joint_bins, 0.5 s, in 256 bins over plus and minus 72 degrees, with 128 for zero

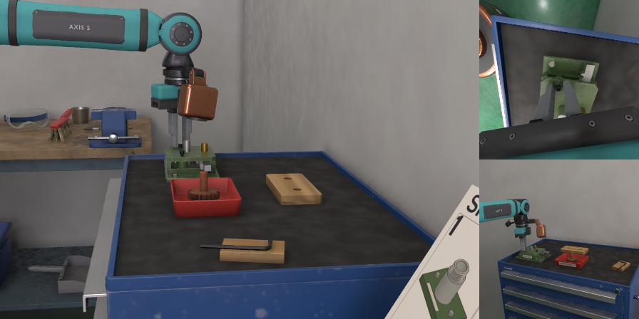R joints 3 4 89 0 87 72, 700 -39 1017, 0 0 -100, 97 25 0, 16. Camera 494 -1310 1277, 25 94 -23, 97 -25 1

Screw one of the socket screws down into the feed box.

128 128 128 128 128 23 37
